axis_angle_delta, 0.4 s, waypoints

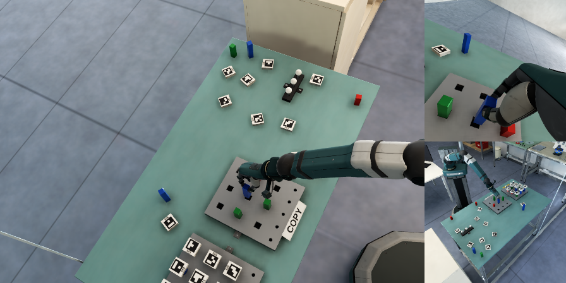R 547 554 118, -12 27 -95, 91 42 0, 7, tips 16 31 124, 16 61 125, 7 45 64. Base. Camera 120 678 1322, 47 -7 -88, -40 -90 -15

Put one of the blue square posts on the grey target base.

position: -0.3 0.1 -0.5; rotation: -0.47 -0.26 0.84 1.2; gripper: 0.0; thumb: 0.1 0.9 -0.2; index: 0.1 -0.8 -0.2; middle: 0.0 0.0 0.0
